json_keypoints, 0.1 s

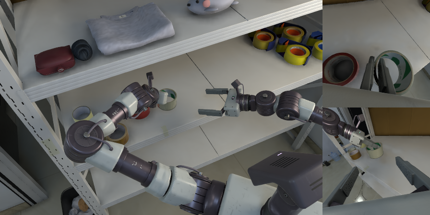R 460 287 1029, -2 96 -28, 100 2 0, 104. L 466 491 988, 71 7 -70, 9 -100 -1, 12. Camera -228 143 1816, 58 29 -76, 38 -92 -6
{"right": {"points": [462.3, 171.4, 1062.7, 397.7, 285.1, 1029.5, 521.4, 288.0, 1029.0]}, "left": {"points": [380.5, 481.8, 1072.2, 467.4, 474.8, 988.2, 464.5, 506.5, 988.6]}}

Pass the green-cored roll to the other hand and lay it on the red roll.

{"right": {"points": [463.8, 160.0, 1066.2, 398.5, 273.4, 1032.8, 522.2, 276.8, 1032.1]}, "left": {"points": [368.9, 533.2, 1068.5, 455.1, 535.7, 984.4, 452.3, 555.7, 984.6]}}
